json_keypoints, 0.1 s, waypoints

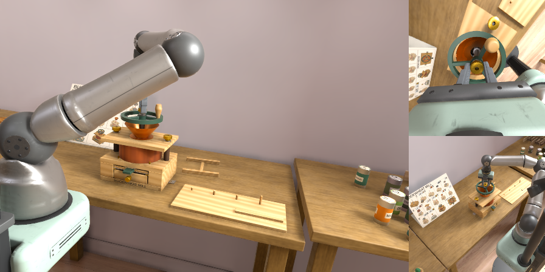R 479 -78 264, 0 1 -100, -86 -51 -1, 30. Base. Camera -475 -470 499, 94 16 -30, 20 -98 10
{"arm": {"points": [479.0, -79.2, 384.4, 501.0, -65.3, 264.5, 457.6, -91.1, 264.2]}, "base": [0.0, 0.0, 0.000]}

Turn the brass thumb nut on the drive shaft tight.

{"arm": {"points": [478.9, -78.6, 384.4, 500.3, -81.1, 264.5, 459.2, -75.2, 264.2]}, "base": [0.0, -0.4, 0.000]}
